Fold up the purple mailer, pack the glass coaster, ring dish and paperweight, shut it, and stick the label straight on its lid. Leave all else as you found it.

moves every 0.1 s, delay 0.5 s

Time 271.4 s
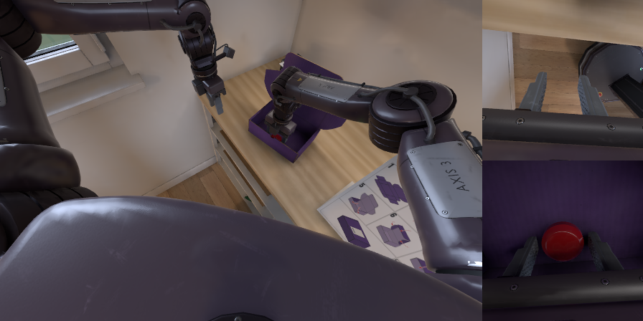C562 R539654361500600500573499432065e568551300 L481610364510599497556492418040e417523320

R534479463499518500500e544479479
R540492458499521500500
R543499456499522500500
R544499458499521500500e545499467
R547499464499520500500e537492466
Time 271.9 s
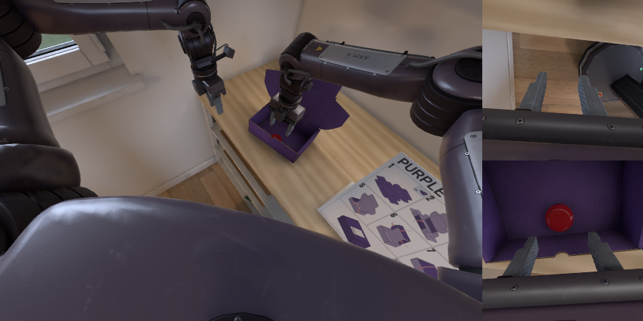C562 R541630358500600500570500429065e579536297 L481610364510599497556492418040e417523320

R551501472500518500500e532494466
R555502486500514500500e525500471
R557504500499509500500
R556505513499505500500
R554505521
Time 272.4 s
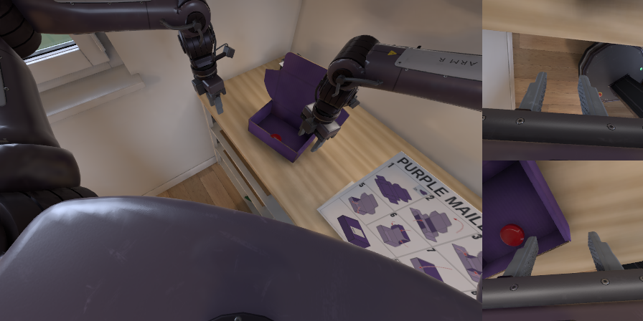C562 R562624336500600500539500408065e605529281 L481610364510599497556492418040e417523320

R554505521
R554505517500500500500
R554505505501501501500
R554506491501502502529
R549506474500503503500
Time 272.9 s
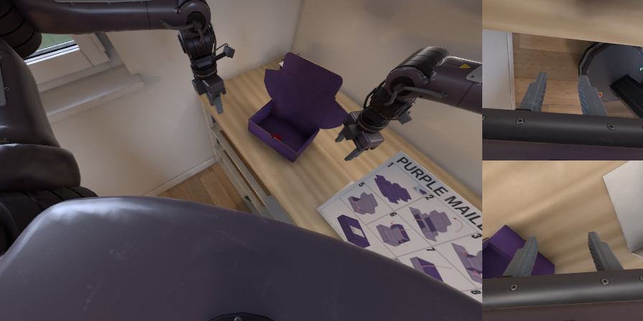C562 R592625333500600500516500401065e617529268 L481610364510599497556492418040e417523321

R542506460500503504500
R536505453501503504500
R531504451500504504500
R531505450499504504500
R531505450500503504500
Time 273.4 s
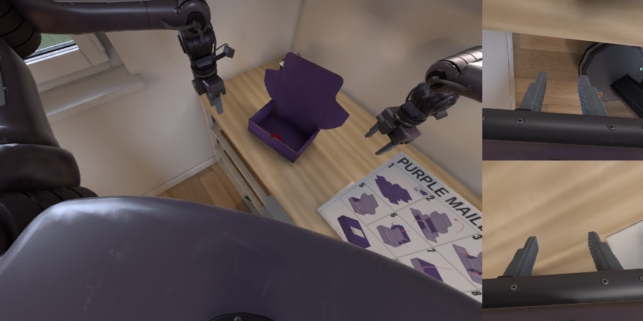C562 R622629337497600500514500401065e618533267 L481610364510599497556492418040e417523320

R531505450500504505500
R531505449499504505500
R530504450499503504500
R530504451499503504500
R529504450499503504500
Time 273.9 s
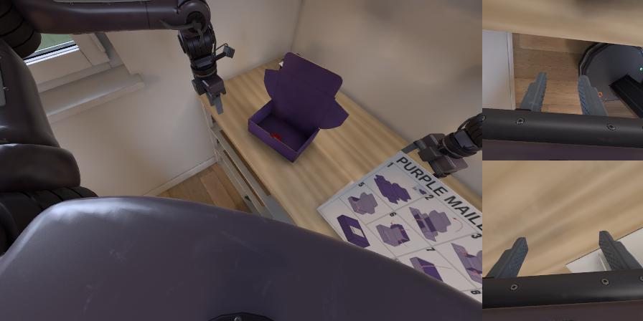C562 R643633313489599500508501400094e628536247 L481610364510599497556492418040e416523321

R528504449499503503500
R525503447500502502500
R522502445500501502500
R517500450
R513500457
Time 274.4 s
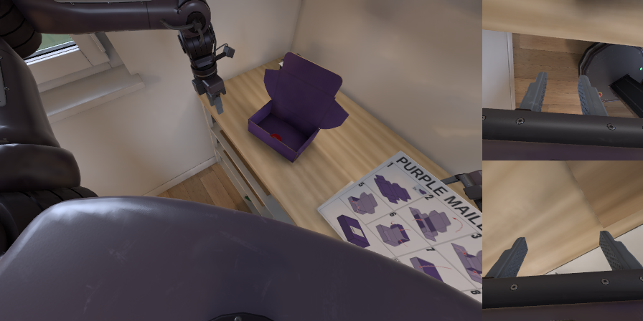C562 R661636285480598500501501400094e631541230 L481610365510599497556492418040e416523321

R509500467
R506499477
R502499488
hold
hold
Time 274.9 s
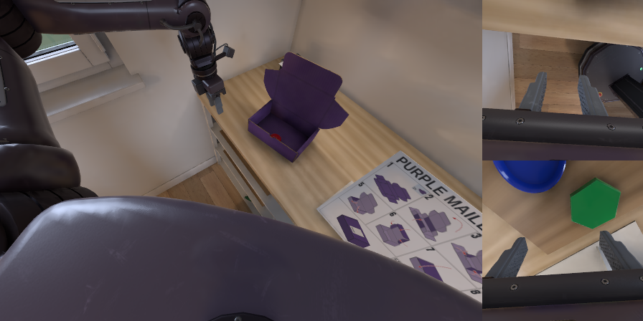C562 R674638257475597501498501400094e631544221 L481610365510599497556492418040e416523321

hold
hold
hold
R498498500
R496497500
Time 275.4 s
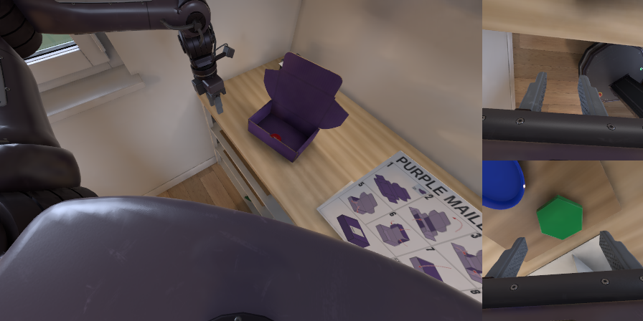C562 R678638246475597501498500400094e631545218 L481610365510599497556492418040e416523321

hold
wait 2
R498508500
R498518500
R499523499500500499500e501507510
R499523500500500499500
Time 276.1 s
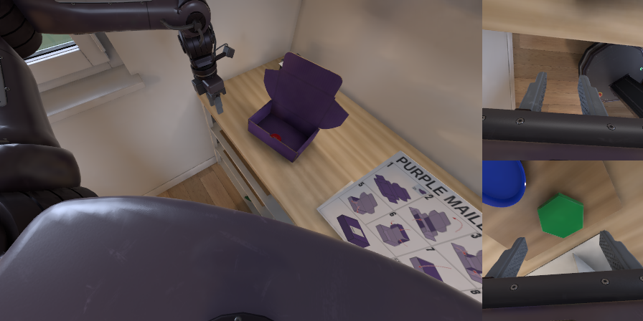C562 R677638247475597501498500400094e631545217 L481610365510599497556492418040e416523321

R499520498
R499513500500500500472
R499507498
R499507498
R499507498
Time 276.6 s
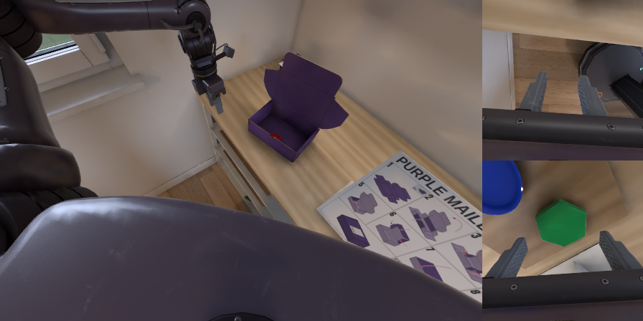C562 R677645247476597501498500400094e631547219 L481610365510599497556492418040e417523321

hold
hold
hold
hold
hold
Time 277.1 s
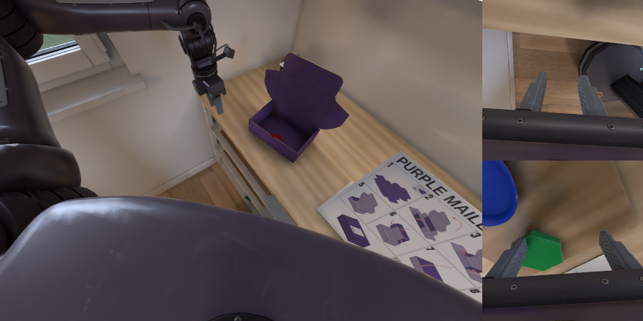C562 R678650248476597503498502400093e632549221 L481610365510599497556492418040e418523322

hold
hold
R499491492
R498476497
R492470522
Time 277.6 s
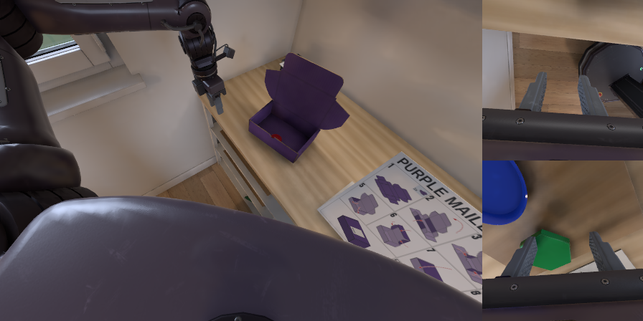C562 R678650249476597504498504400067e632549221 L481610365510599497556492418040e418523321

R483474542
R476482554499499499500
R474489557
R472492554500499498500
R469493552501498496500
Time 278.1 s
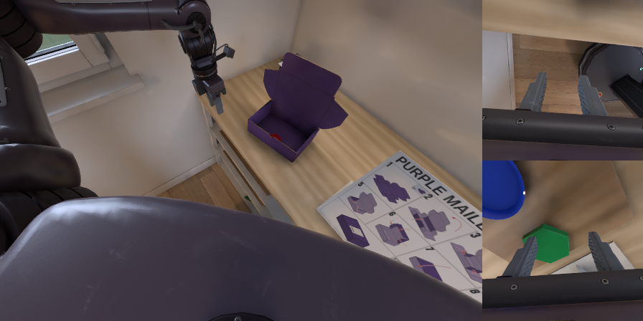C562 R677644250476597501498501400066e630547220 L481610365510599497556492418040e416523322

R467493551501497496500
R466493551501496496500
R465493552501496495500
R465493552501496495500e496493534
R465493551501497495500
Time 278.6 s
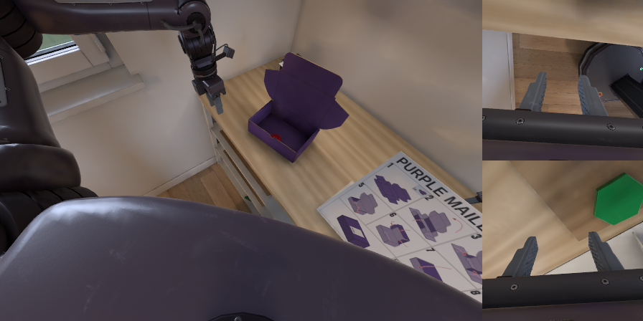C562 R664637279479598500500500400066e631545226 L481610365510599497556492418040e417523321

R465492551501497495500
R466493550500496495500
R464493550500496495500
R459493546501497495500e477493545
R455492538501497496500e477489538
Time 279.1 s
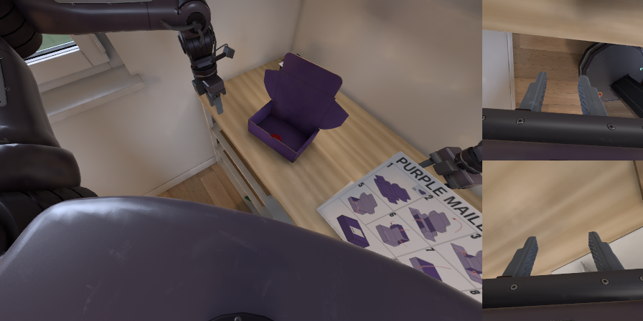C562 R646634309488599500507501400066e630543240 L481610365510599497556492418040e417523321

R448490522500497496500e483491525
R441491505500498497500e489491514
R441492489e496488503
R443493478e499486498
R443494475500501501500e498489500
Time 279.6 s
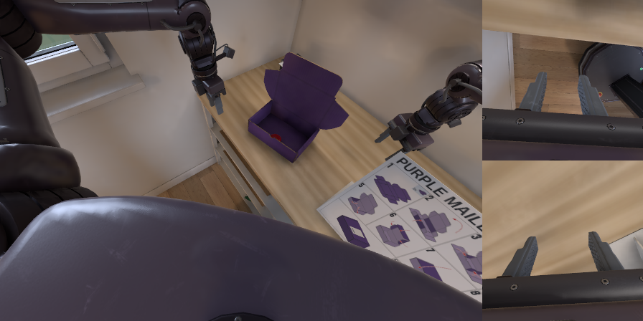C562 R625630336497600500513500401066e622540263 L481610364510599497556492418040e417523320

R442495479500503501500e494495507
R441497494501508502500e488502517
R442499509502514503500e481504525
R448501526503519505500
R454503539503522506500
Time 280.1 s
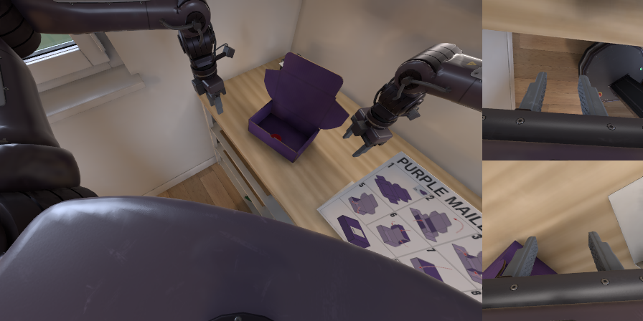C562 R594626334501600500515500401066e618533268 L481610364510599497556492418040e417523321

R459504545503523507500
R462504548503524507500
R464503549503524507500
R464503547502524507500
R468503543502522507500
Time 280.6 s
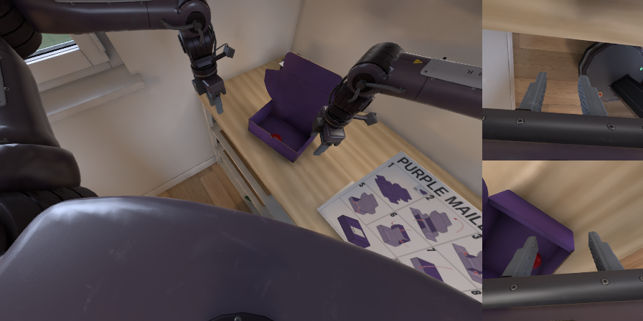C562 R563625339496600504491504401066e610533277 L481610364510599497556492418040e417523321

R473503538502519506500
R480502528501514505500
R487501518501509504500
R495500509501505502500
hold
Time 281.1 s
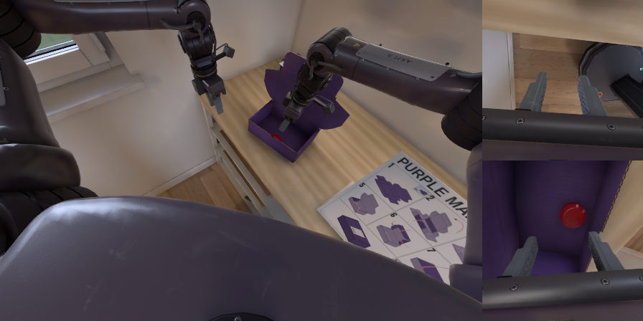C562 R542628366487598512447503415066e590541293 L481610364510599497556492418040e417523320

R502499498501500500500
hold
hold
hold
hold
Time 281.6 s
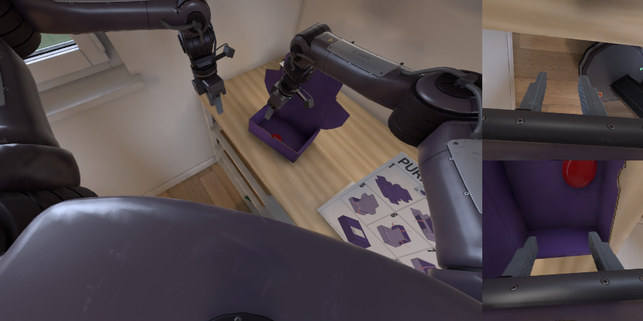C562 R534629377483597516431499427066e575546299 L481610364510599497556492418040e417523320

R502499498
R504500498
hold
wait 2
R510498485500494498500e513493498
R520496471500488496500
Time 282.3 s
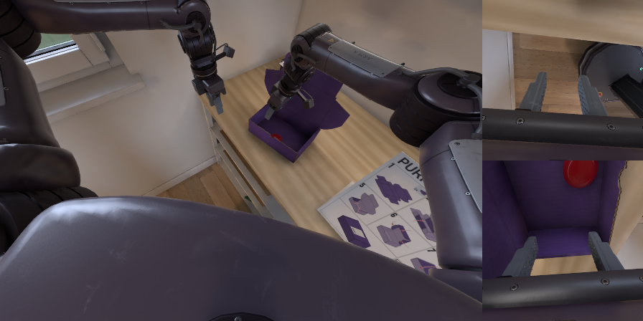C562 R534629377483597516432500427066e576546299 L481610364510599497556492418040e417523320

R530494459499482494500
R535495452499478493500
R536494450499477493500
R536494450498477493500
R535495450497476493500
